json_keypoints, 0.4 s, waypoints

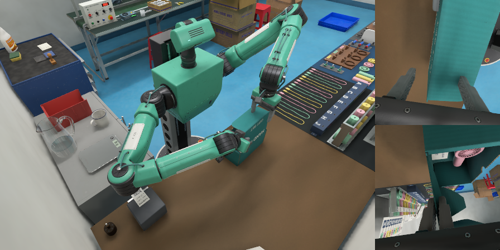R 475 -50 178, -6 82 -57, -100 -9 -3, 6. L 459 70 237, 0 0 -100, -100 -1 0, 74. Base. Camera 801 -633 931, -54 43 -72, 66 75 -5
{"right": {"points": [481.5, -147.7, 247.1, 487.8, -48.6, 178.5, 461.6, -50.9, 177.8]}, "left": {"points": [458.7, 70.2, 356.9, 411.4, 69.6, 237.0, 505.9, 70.7, 236.9]}, "base": [0.0, 0.0, 0.000]}

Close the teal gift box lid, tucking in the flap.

{"right": {"points": [479.4, -149.1, 247.1, 511.6, -49.5, 178.9, 442.0, -52.1, 177.9]}, "left": {"points": [457.8, 70.0, 351.6, 409.9, 69.5, 231.8, 504.6, 70.4, 231.3]}, "base": [0.2, 0.0, 0.000]}
